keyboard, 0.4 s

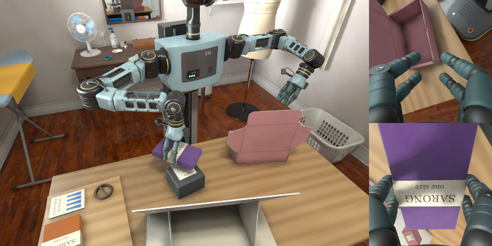R -40 605 636, -1 100 0, 45 0 89, 101, tips 19 -60 132, 19 57 133, -19 58 133, -19 -60 133. L 458 536 889, -52 81 -28, 17 41 90, 27, tips 19 22 131, 19 -22 131, -19 -22 131, -19 22 131. Base. Camera 1520, -1 60 80, 100 2 0

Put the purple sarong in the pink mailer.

R> d67 w67 q10 x15 L> x1
